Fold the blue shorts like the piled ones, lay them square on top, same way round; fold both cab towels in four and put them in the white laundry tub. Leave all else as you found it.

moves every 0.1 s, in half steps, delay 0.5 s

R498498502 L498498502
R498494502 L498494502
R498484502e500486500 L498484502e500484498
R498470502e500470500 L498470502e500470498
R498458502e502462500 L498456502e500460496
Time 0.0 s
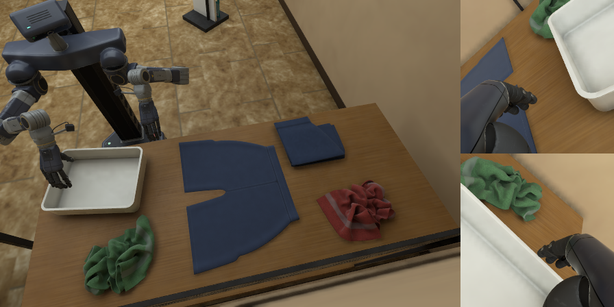C560 R332722356500600500521500402096t515488623i521606624m504606625r487607622l472604602e257705396 L404729416500600500479500598096t515512623i521394624m504394625r487393622l472396602e429722498

R498448502e504456500 L498448502e501454494
R498450502e502454500 L498450502e500452496
R496454502e500458500 L496454502e500456498
R496456502e500458500 L496454502e500456498
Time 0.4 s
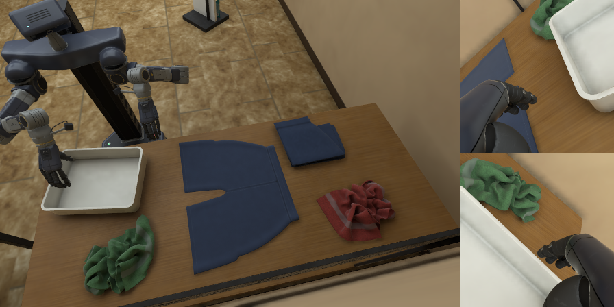C560 R332719356500600500521500402096t515488623i521606624m504606625r487607622l472604602e257703396 L404726416500600500479500598096t515512623i521394624m504394625r487393622l472396602e430721498

R498456502e500458500 L498454502e500456498
R498456502e502458500 L498456502e500458498
R498460502e500460500 L498460502e500462498
R498460502e500462500 L498460502e500462498
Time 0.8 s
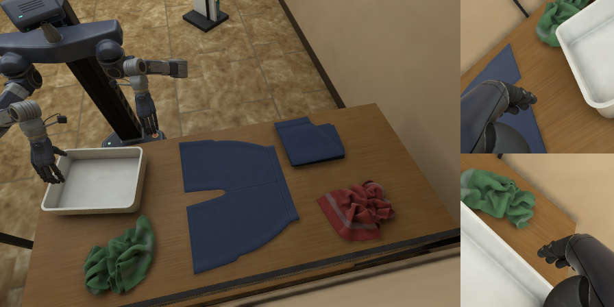C560 R332710357500600500521500402096t515488623i521606624m504606625r487607622l472604602e257693396 L404717416500600500479500598096t515512623i521394624m504394625r487393622l472396602e430711497

R498462502e500464500 L498462502e500462500
R498470502e498468500 L498470502e500468502
R496484502e498482500 L498484502e498484502
R496496502
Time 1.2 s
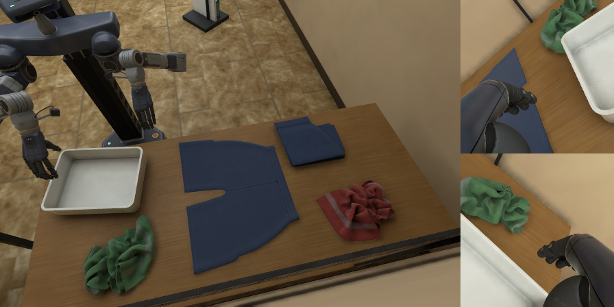C560 R332699356500600500521500402096t515488623i521606624m504606625r487607622l472604602e257684396 L404706416500600500479500598096t515512623i521394624m504394625r487393622l472396602e430701497

R498500502
hold
hold
hold
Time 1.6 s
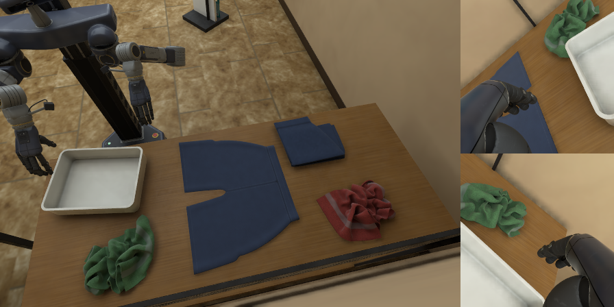C560 R332692356500600500521500402096t515488623i521606624m504606625r487607622l472604602e257675396 L404699416500600500479500598096t515512623i521394624m504394625r487393622l472396602e430693498

L496498502 B500502500
B500506500
B500511500
B500517500
B500523500
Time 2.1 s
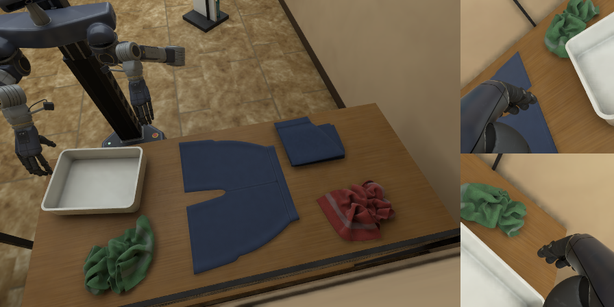C560 R332692356500600500521500402096t515488623i521606624m504606625r487607622l472604602e257675396 L404699416500600500479500598096t515512623i521394624m504394625r487393622l472396602e429693498

B500528500
B500532500
B500536499
B500541499
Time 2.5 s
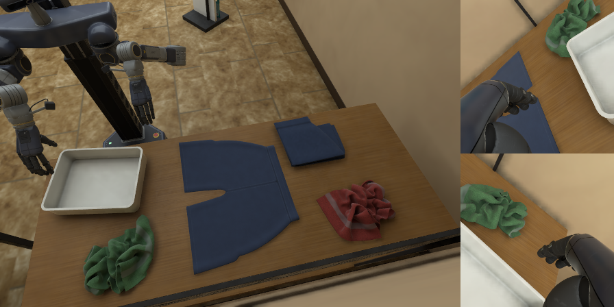C560 R334692357500600500521500402096t515488623i521606624m504606625r487607622l472604602e259675396 L405699417500600500479500598096t515512623i521394624m504394625r487393622l472396602e432692498

B500545500
B500549500
B500553499
B500556499
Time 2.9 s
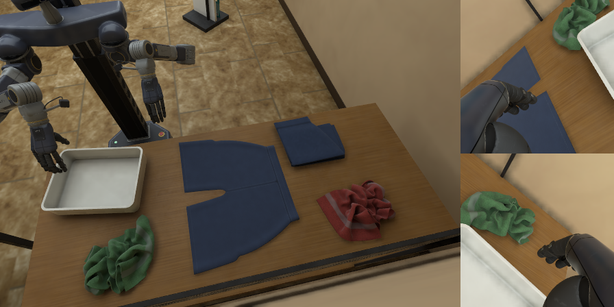C560 R346692360500600500521500402096t515488623i521606624m504606625r487607622l472604602e271675399 L418699419500600500479500598096t515512623i521394624m504394625r487393622l472396602e444692501

B500558500
B500560500
B500563499
B500564499
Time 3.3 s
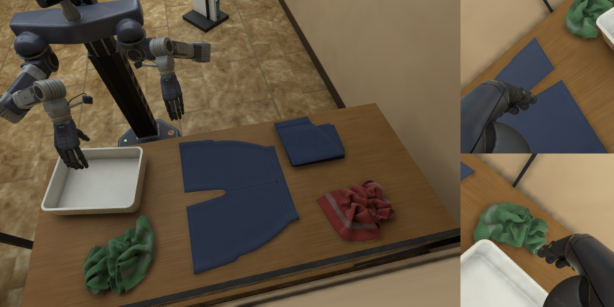C560 R365692364500600500521500402096t515488623i521606624m504606625r487607622l472604602e290675403 L437699423500600500479500598096t515512623i521394624m504394625r487393622l472396602e463692505

B500565500
B500565500
B500565499
B500565499
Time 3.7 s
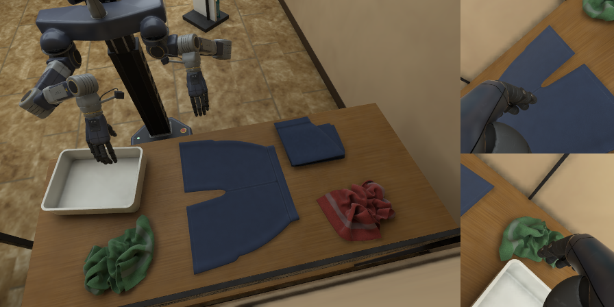C560 R391692369500600500521500402096t515488623i521606624m504606625r487607622l472604602e316675408 L462699428500600500479500598096t515512623i521394624m504394625r487393622l472396602e489692510

B500565500
B500563500
B500561499
B500559499
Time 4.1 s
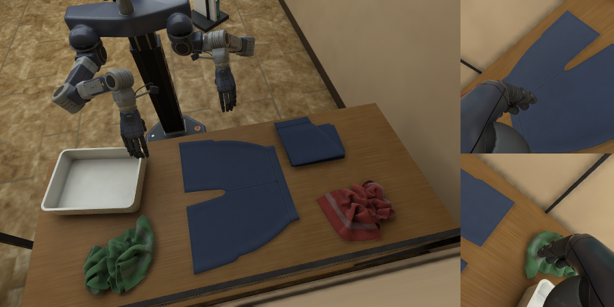C560 R419692375500600500520500402096t515488623i521606624m504606625r487607622l472604602e344675414 L491699434500600500480500598096t515512623i521394624m504394625r487393622l472396602e517692516

B500556500
B500553500
B500550500
B500547499
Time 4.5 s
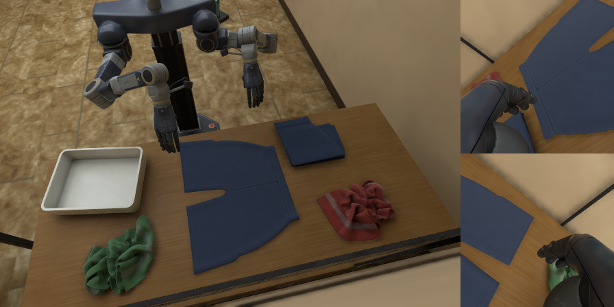C560 R448692381500600500520500402096t515488623i521606624m504606625r487607622l472604602e372675420 L519699440500600500480500598096t515512623i521394624m504394625r487393622l472396602e546692521

B500543499
B500538500
B500533500
B500529500
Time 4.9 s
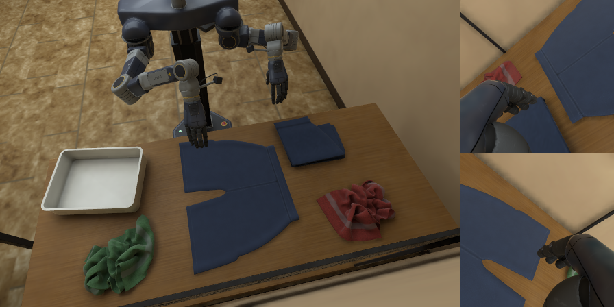C560 R472692386500600500520500402096t515488623i521606624m504606625r487607622l472604602e397675425 L544699445500600500480500598096t515512623i521394624m504394625r487393622l472396602e570692526

B500524500
B500519500
B500513500
B500508500
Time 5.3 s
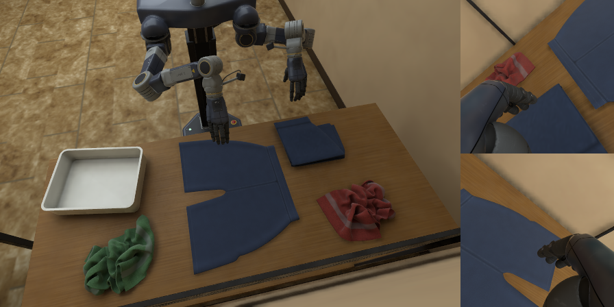C560 R491692390500600500520500402096t515488623i521606624m504606625r487607622l472604602e416675429 L563699449500600500480500598096t515512623i521394624m504394625r487393622l472396602e590692530

hold
hold
hold
hold
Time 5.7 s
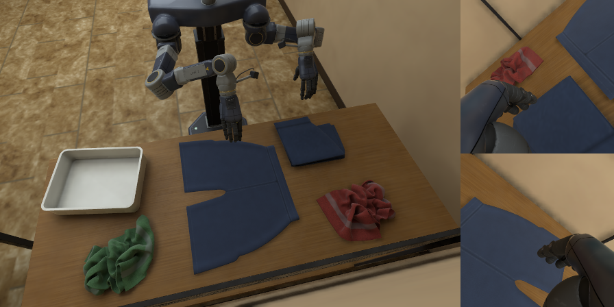C560 R502692392500600500520500402096t515488623i521606624m504606625r487607622l472604602e426675432 L574699451500600500480500598096t515512623i521394624m504394625r487393622l472396602e600692532

hold
hold
B505499500
B513498500
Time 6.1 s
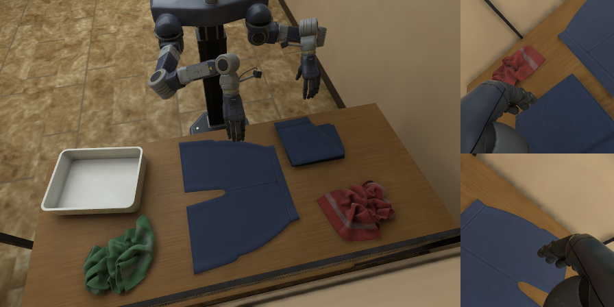C560 R504692392500600500520500402096t515488623i521606624m504606625r487607622l472604602e428675432 L576699451500600500480500598096t515512623i521394624m504394625r487393622l472396602e602692532

B522496500
B531494501
B538493501
B543493501
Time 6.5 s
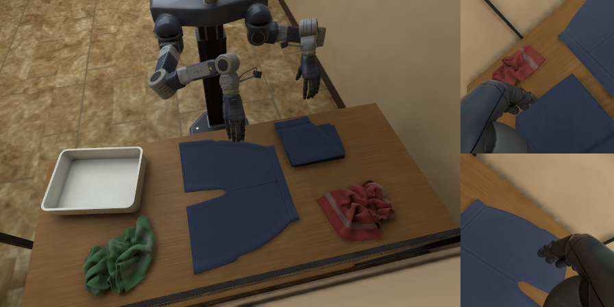C560 R504692392500600500520500402096t515488623i521606624m504606625r487607622l472604602e429675432 L576699451500600500480500598096t515512623i521394624m504394625r487393622l472396602e602692533

B548492501
B551491501
B553490501
B554490501
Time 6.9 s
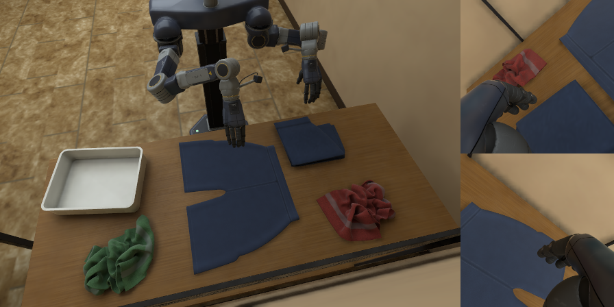C560 R504692383500600500520500402096t515488623i521606624m504606625r487607622l472604602e429675423 L576699443500600500480500598096t515512623i521394624m504394625r487393622l472396602e603692523

B554491501
B551491501
B547492501
B543493501
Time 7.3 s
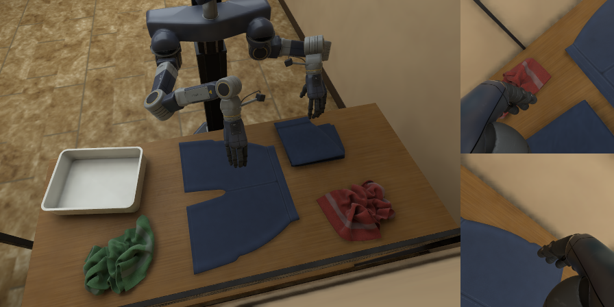C560 R505692362500600500520500402096t515488623i521606624m504606625r487607622l472604602e430675401 L577699421500600500480500598096t515512623i521394624m504394625r487393622l472396602e603692502

B537494501
B529495501
R496498504 B521496500
B513497500
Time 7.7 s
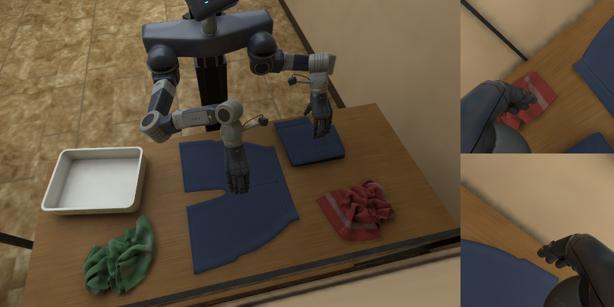C560 R506692337500600500521500402096t515488623i521606624m504606625r487607622l472604602e431675377 L578699397500600500479500598096t515512623i521394624m504394625r487393622l472396602e604692479

hold
hold
hold
hold
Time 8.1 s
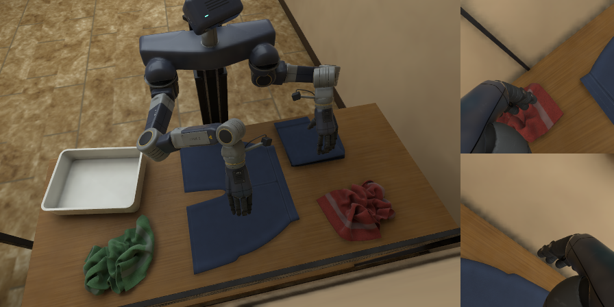C560 R508692320500600500521501402096t515488623i521606624m504606625r487607622l472604602e432675360 L579699380500600500479500598096t515512623i521394624m504394625r487393622l472396602e605692462

hold
hold
hold
hold
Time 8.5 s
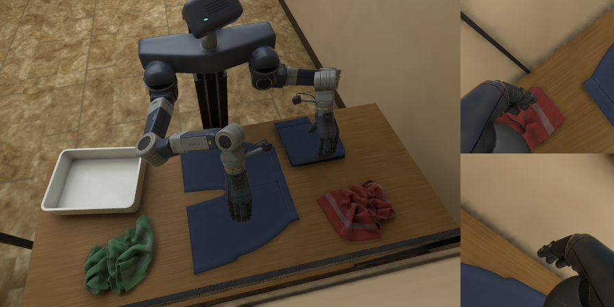C560 R507692317500600500521500402096t515488623i521606624m504606625r487607622l472604602e432675356 L579699377500600500479500598096t515512623i521394624m504394625r487393622l472396602e605692459

hold
hold
R483524485t500505501i500496501m500495500r500495500l500497502 L486520475500496500500t500495501i500504501m500505500r500505500l500503502
R468548469t500512501i500488501m500488500r500488500l500491505 L474542450500492500500t500489501i500512501m500512500r500512500l500509505
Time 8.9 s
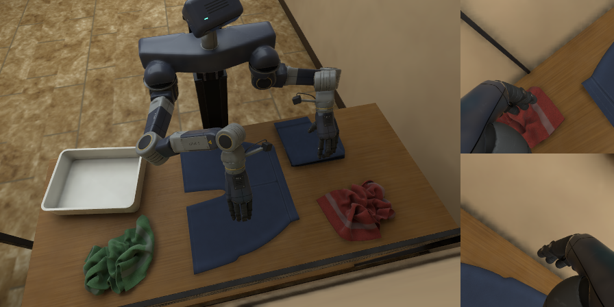C560 R508692317500600500521500402096t515488623i521606624m504606625r487607622l472604602e432675356 L579699377500600500479500598096t515512623i521394624m504394625r487393622l472396602e605692459

R461558463t500512501i500487501m500488500r500488500 L469550441500492500500t500488501i500513501m500512500r500512500
R463558465t500513500i500489500m500488500r500488500l501491504 L469550441500492500500t500487500i500511500m500512500r500512500l501509504
R465554467t500512500i500489500m500488500r500488500l501490503 L471548443498490498500t500488500i500511500m500512500r500512500l501510503
R466552469t500507500i500495500m500493500r500493500e470530503 L472548445498490498500t500493500i500504500m500507500r500507500l500509502e492508447
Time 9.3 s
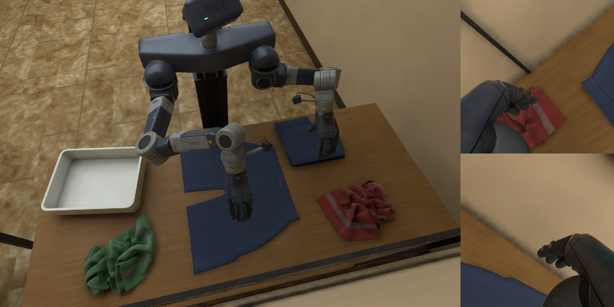C560 R508692317500600500521500402096t515488623i521606624m504606625r487607622l472604602e432675356 L579699377500600500479500598096t515512623i521394624m504394625r487393622l472396602e605692459

R465554467t500510500i500495500r500494500l500494501e469528505 L470548445498492500500t500490500i500505500r500506500l500507501e490508447
R465556465t500502500m500497500l500497500e473532506 L470548445498492500500t500497500m500503500e486514447
R465556465t500507500i500496500r500497500l500497500e477532506 L471548443500490500500t500498500i500504500m500504500r500503500e483514442
R465556467t501520497i500489499m500492499e477530508 L471550443500490500500t500492500i500504500r500502500l500501500e481514442
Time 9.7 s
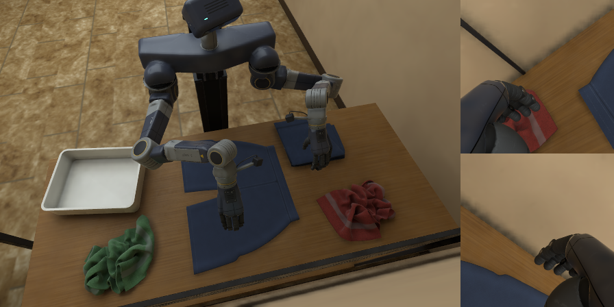C560 R500704310500600501521501402075t515502624i521591626m504593625r488593622l472595607e425683356 L573709365499600501473499596075t515498624i521409626m504407625r488407622l472405607e604695448

R465556467t500504500i500498500m500499500 L471550443498492500500t501478497i500511499m500506499e478516446
R465554467t500493500m500499500 L471548443498492500500t500496500i500503500m500502500
R465554467m500502500 L472546445498490498500t500509500i500497500m500499500
R465554467t500493500i500502500 L472548445498490498500t499514501
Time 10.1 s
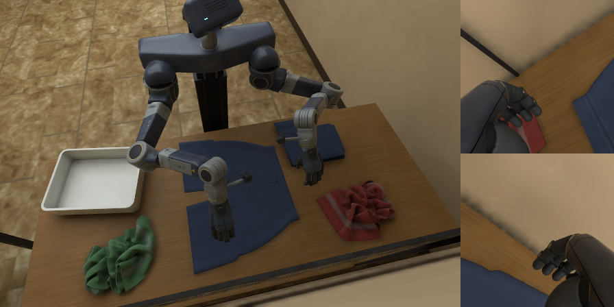C560 R493717302500600500521500402057t515513624i521584626m504585625r488584622l473585609e418690357 L567721352500600500466500594057t515488624i521416626m504415625r488416622l473415609e602697436

R467554467 L473550443500492500500i500497500m500499500
R467556465 L473548443498492500500
R465556465 L472548445498492500500e460512450
R465554467 L473548443498492500500e458508450
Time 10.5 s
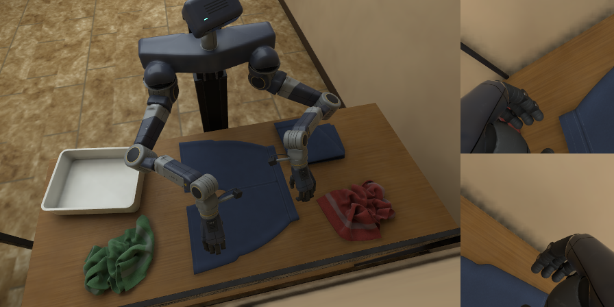C560 R486729294500600501521501402046t515519624i521579626m504581625r488582622l473583609e414697359 L561732339499600501460499592036t516474623i521424625m504421625r488418622l473416609e597701424

R467554467 L473548443498490500500e452510450
R468550469 L474546450500490500500e452510454
R481530482 L484526471
R494508498
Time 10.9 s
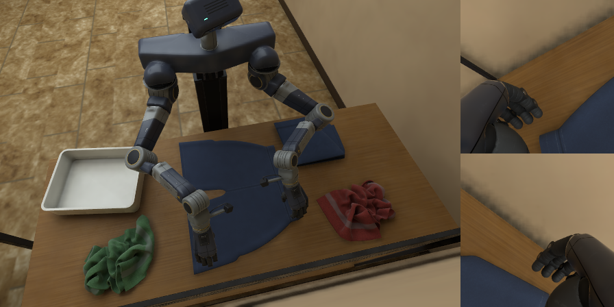C560 R478742286500600501521501402054t515512624i521581626m504582625r488582622l473583609e412703361 L555744326500600501453500589053t515487624i521419625m504419625r488418622l473416609e589705412

L500496502
L500498504498500500500
hold
R500502502 L500502502
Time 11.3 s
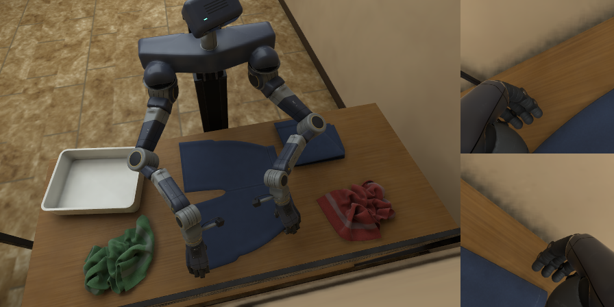C560 R471755278500600501521501402054t515512624i521581626m504582625r488582622l473583609e412707362 L549755313500600501447499585054t515488624i521419625m504419625r488418622l473416609e579706402

R498512504500496500500 L497510510500496500500
R496522506498490500500 L492522519500490500500
R496526506498488500500e496508506 L488526523500488500500
R496526506500490500500 L488526521500490500500
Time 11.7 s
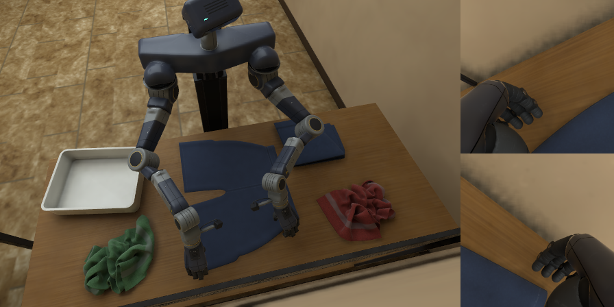C560 R470756277500600500521500402054t515512624i521581626m504582625r488582622l473583609e412707362 L548756312500600500447500585054t515488624i521419625m504419625r488418622l473416609e578707401

R496518504500494500500 L493520513500494500500
R500512504 L498512506
R500508502 L500508502
R500508502 L500508502
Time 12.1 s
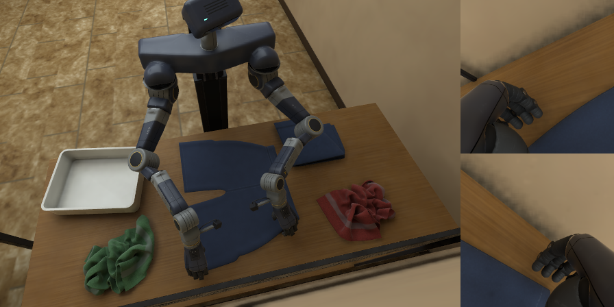C560 R469759277500600500525500403054t515512624i521581626m504582625r488582622l473583609e411709363 L548759314500600500444500583054t515488624i521419625m504419625r488418622l473416609e578709401

R500508502 L500508502
R500506504 L500508502
R500502504
R500502502
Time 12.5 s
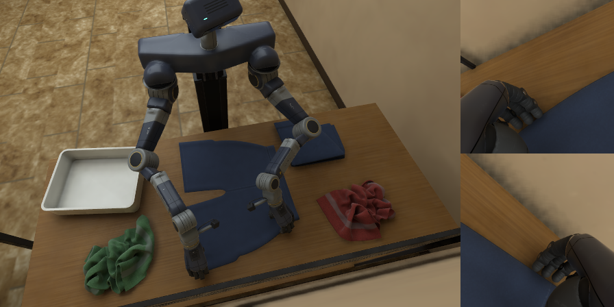C560 R469763278500600500530500404054t515512624i521581626m504582625r488582622l473583609e411710364 L546763316500600500440500580054t515488624i521419625m504419625r488418622l473416609e577711402

hold
R500502502
Rt500505501i500496500m500496501r500496500l500497500 Lt500495500i500504500m500504500r500504500l500504500
R500504504i500495500r500495500l500496500 L500504504t500494500i500505500m500505500r500505500
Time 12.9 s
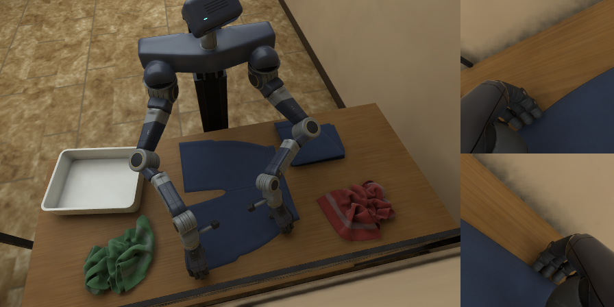C560 R469765278500600500530500404054t515512624i521581626m504582625r488582622l473583609e411711364 L546765316500600500440500580054t515488624i521419625m504419625r488418622l473416609e576712402

R499506506t500505500i500495500m500495500r500495500l500496500 L498506506i500505500r500505500l500504500
R497508508i500495500m500494500r500495500l500496500 L498506506t500495500i500505500m500505500r500505500l500504500
R497508508t500505500i500495500m500494500r500495500l500496500 L498508506t500495500i500505500m500505500r500505500l500504500
R498508506i500494500m500495500r500495500l500496500 L498508506i500505500r500505500l500504500
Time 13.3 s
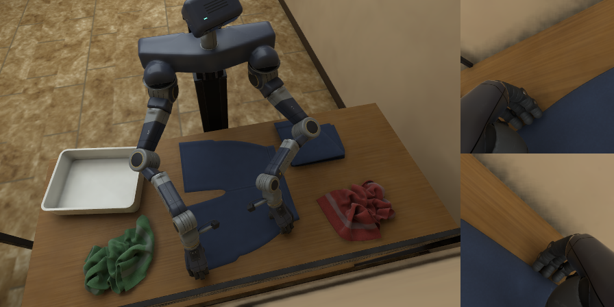C560 R469765278500600500530500404054t515512624i521581626m504582625r488582622l473583609e411711364 L546765316500600500440500580054t515488624i521419625m504419625r488418622l473416609e576712402

R497508508t501504500i500494500m500494500r500495500l500496500 L497506508t500501500i500506500m500505500r500505500l500504500
R495508508t501505500i500494500m500494500r500495500l500496500 L497508508i500506500m500505500r500505500l500505500
R495508508t501505500i500494500m500494500r500495500l500496500 L496508506i500506500r500505500l500504500
R497508508t501505500i500494500m500494500r500495500l500495500 L495506508i500506500m500505500r500505500l500505500
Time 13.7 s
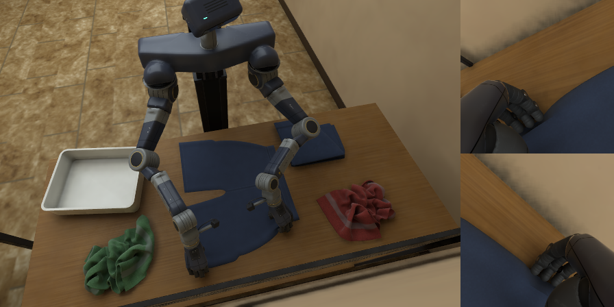C560 R469765279500600500530500404045t514516624i521576626m504576625r488576622l473578609e411712365 L545765317500600500440500580045t515484624i521424626m504424625r488424622l473422609e576713403

R497508508t500505500i500494500m500494500r500495500l500495500 L495506510i500506499m500504500r500505500l500505500
R497508508t500505500i500493500m500494500r500495500l500495500 L495508510i500506499m500505500r500505500l500505500
R497508508t500505500i500493500m500494500r500495500l500495500 L495506508i500505500m500505500r500505500l500505500
R495508508t501505500i500493500m500494500r500495500l500495500 L495506508m500504500r500505500l500506500
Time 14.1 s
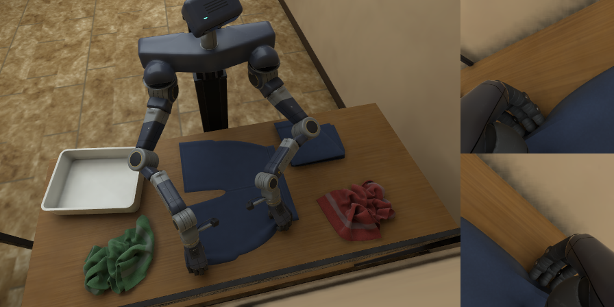C560 R469765280500600500530500405032t515520624i521568626m504568626r488569622l473573609e410712365 L545765318500600500440500580035t515482624i521431626m504431625r488431622l472428609e576713403

R495508508t501505500i500493499m500494499r500495500l500495500 L495506508i500504500m500504500r500505500l500506500
R495508508t501506500i500492499m500494499r500494500l500495500 L495506510i500505500m500504500r500506500l500506500
R497508508t500507500i500493499m500494500r500494500l500494500 L495506508i500505500m500504500r500506500l500506500
R497508508t500507500i500494499m500495500r500494500l500494500 L495506508i500505500m500505500r500506500l500506500
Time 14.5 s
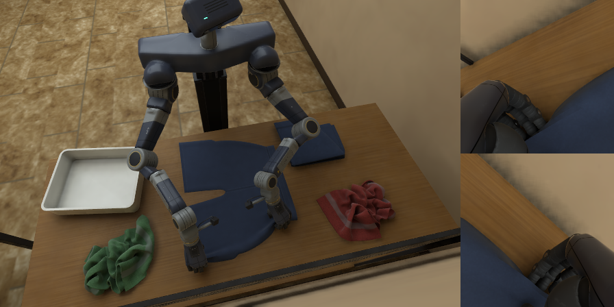C560 R468765281500600500530500405020t514525624i521560626m504561626r488563622l472566609e409713366 L544765319500600500440500580029t515481624i521438625m504437625r488437622l472434609e577713403

R495508508t500508500m500494500r500494500l500494500 L495508508i500506500m500505500r500506500l500506500
Rt500508499i500497499m500495499r500494500l500494500 Li500506499m500505500r500506499l501506500e502496498
R498510504t501517495i499491497m500495498l500494500 L498508506i500506499m500505500l501505500
Rt503530488i498483493m501491495 Li500505499m500505500
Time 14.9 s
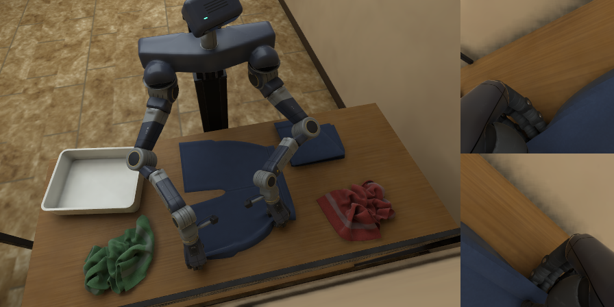C560 R468765282500600500530500405011t515528625i521553626m504555625r488557622l472561609e408713366 L543765320500600500440500580025t515482624i521442625m504441625r488443622l472441609e577714404

Rt504540480i497478489m501488493 L498506504m500504500
Ri497478489 Lt501488499i500503499m500501499r500501500
Lt502474495i499509496m500503498
Lt504461488i498516492m501507496
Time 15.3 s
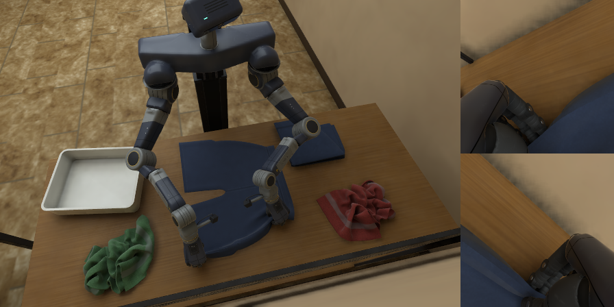C560 R468765283500600499530499405003t515532626i521550626m504550627r487549622l472552610e407714367 L543765320500600500440500580018t515482624i521450625m504448625r488451622l472449610e577713404

Rm502488494 Lt504464486i498517491m501510496
Rt504539480
Lt505466485
Rt504540480 Lt505465484i498518490m502509495
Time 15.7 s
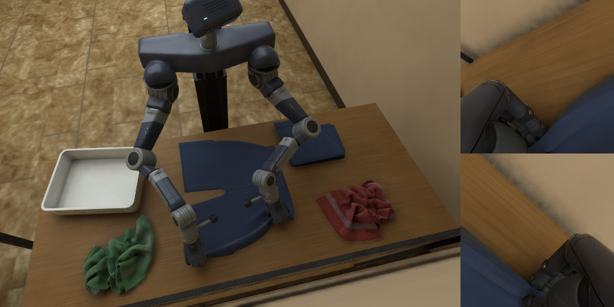C560 R468765283500600499530499404000t515534625i521549625m503550626r488547622l472549609e407714367 L543765321500600500440500580009t515477624i521454624m504452624r488453621l473451610e577713403

hold
Rm503489494
hold
R498500504 L500498502498500500500
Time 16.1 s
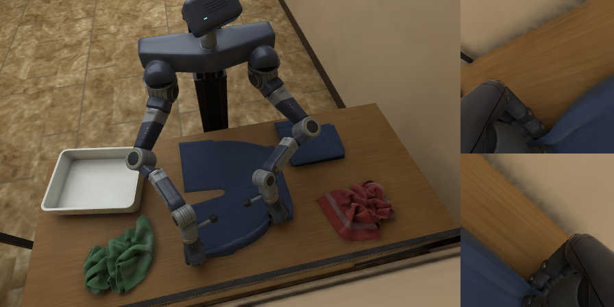C560 R468765283500600499530499404000t516534625i522549625m502548625r488547622l472549609e407714367 L543765321500600500440500580000t515469624i520454624m503454624r487453621l473451610e577713403

R500472504496502500500t504540480 L498480506492502501500
R499446506492502499500e482482498 L497462510488504503500
R497436512490500499500e478478498 L497454514488504505500
R497438516490500499500 L497458514488504505500
